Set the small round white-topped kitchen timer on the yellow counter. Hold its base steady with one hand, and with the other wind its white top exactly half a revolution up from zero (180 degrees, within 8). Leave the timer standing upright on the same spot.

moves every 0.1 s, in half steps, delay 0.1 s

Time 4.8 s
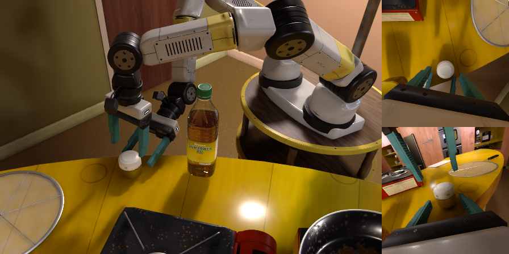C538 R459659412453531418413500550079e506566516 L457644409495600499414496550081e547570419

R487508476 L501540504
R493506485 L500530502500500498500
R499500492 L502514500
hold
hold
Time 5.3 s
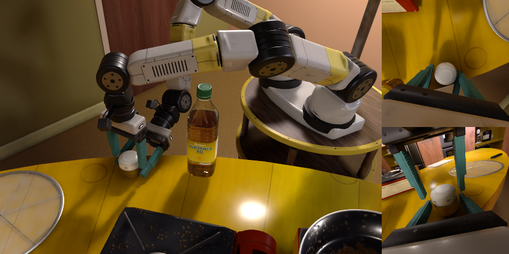C538 R456661407452531418413500550079e506569513 L457653409500600500414500550081e544575419

L502498502
R500498502500500500460 L502498502500500500460
R500498502500500500460 L502498502500500500460
R502498502500500500460 L502498502500500500460
hold
R502498500500500500460
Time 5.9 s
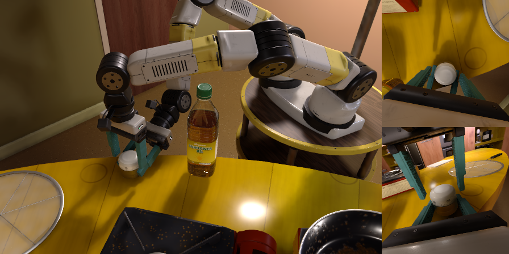C538 R456661407452531418413500550061e505568513 L457652409500600500414500550066e544575419

R502498500500500500490 L502500502500500500460
R502498502500500500490 L504500501500500500490
R502498502500500500490 L504500501500500500490
L504500501500504500490
L502500502500522500500
L502500502500546500500
L502500502500574500500
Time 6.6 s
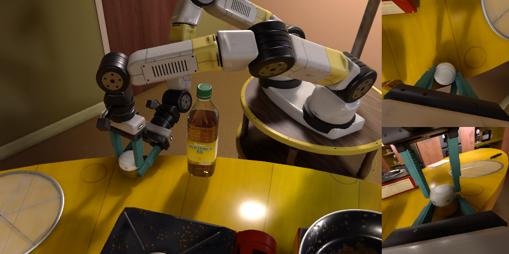C538 R456661407452531418414500550061e506568513 L456652409500600500420500560060e544575419

L504500501500594500500
L504500499500602500500
L504500499500606500500
L504500499500606500500
L504500499500606500500
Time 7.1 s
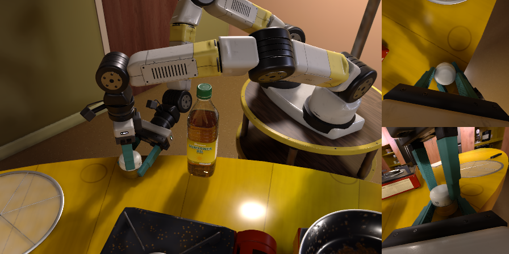C538 R456661407452531418414500550061e506568513 L456652409500600500496500600060e545578415

L504500497500606500500
L504500497500606500500
R500498502 L504500497500606500500
L504500497498606500500
L504500497498604500500
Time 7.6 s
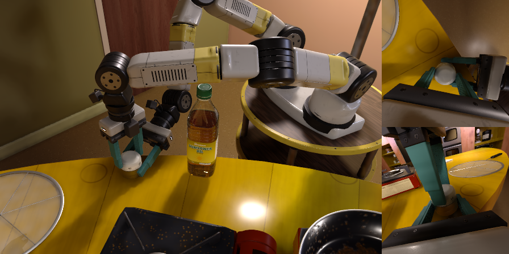C538 R456661407452532418414500550061e506568513 L456652410500600500582500558060e545581412

L503500495500604500500
L503500495500606500500
L503500495498602500500
L503500495498584500500
L501500496498560500500
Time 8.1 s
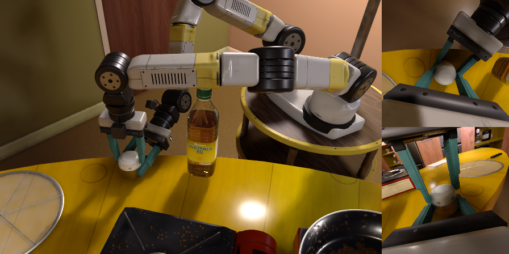C538 R456661407452531418414500550061e506568513 L457652410500600500594500467060e545584410

L501500496500532500500
L501500496498512500500
hold
hold
hold
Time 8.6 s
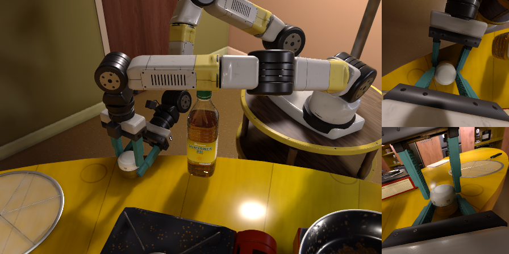C538 R455661407452532418414500551061e506568513 L457652410501600501585500448060e545585410

R502498502500500500500 L502498502500500500500
hold
hold
hold
R502498502500500500524 L502498502500500500525
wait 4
R502498500
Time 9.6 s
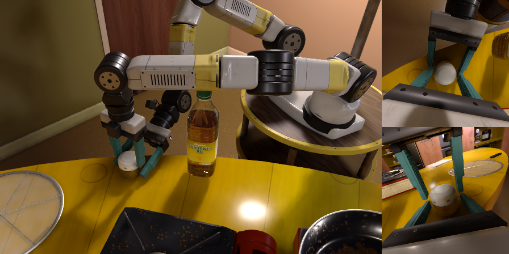C538 R455661407452532418414501551085e506568513 L457652410501600501585500448085e545585410

hold
hold
R506496509 L504492499
R517488525498498502500 L504474497498498502500
R527480546 L502450498
R538470562 L502428500
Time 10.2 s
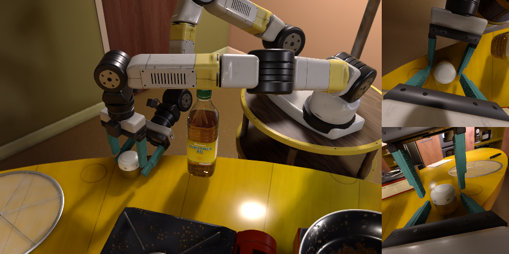C538 R458659410452531418413500550085e507565516 L457649409500600500586500449085e545582411

R541468568 L502422502
R538472562 L503426504
R529478548 L502444502
R514488524 L502472502
hold
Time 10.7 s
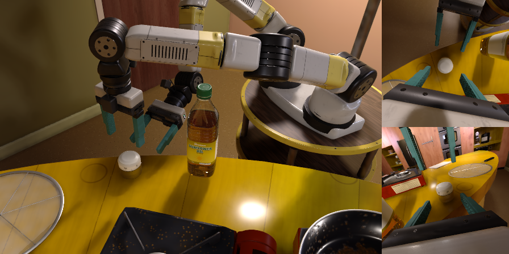C538 R466653425452531418413500550085e512556525 L456631409500600500586500449085e544578417

hold
L504500501
hold
hold
hold
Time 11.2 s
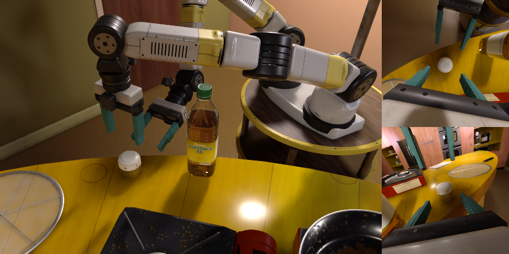C538 R466653426452531418413500550085e512556525 L457631409500600500586500449085e544578417

hold
hold
hold
hold
hold
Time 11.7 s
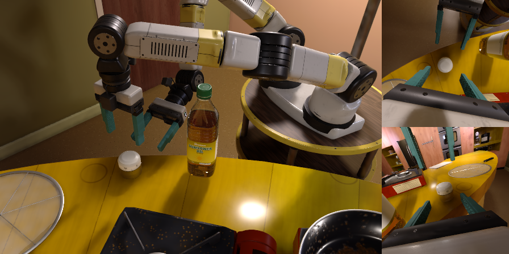C538 R466653426452531418413500550085e512556525 L457631409500600500586500449085e544578417

hold
hold
hold
hold
hold
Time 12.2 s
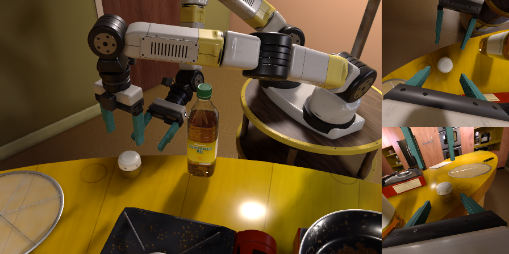C538 R466653426452531418413500550085e512556525 L457631409500600500586500449085e544578417

done
